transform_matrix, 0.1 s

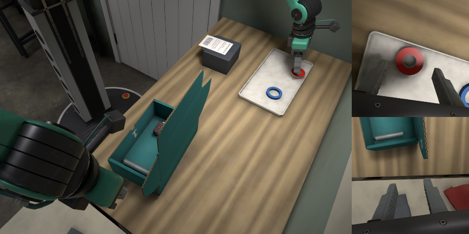R 704 -249 1036, -8 25 -97, 94 35 1, 41. L 690 558 838, 26 8 -96, 33 -94 1, 71. Base. Camera 923 -278 1502, -44 40 -81, 68 74 -1
right matrix: -0.337 0.938 -0.080 0.704 0.905 0.346 0.245 -0.249 0.258 0.011 -0.966 1.036; gripper: 0.041
left matrix: 0.908 0.333 0.255 0.690 0.323 -0.943 0.081 0.558 0.268 0.009 -0.964 0.838; gripper: 0.071
base: 0.000 0.000 0.000

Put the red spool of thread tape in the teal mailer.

left matrix: 0.906 0.334 0.259 0.697 0.323 -0.943 0.083 0.561 0.272 0.008 -0.962 0.808
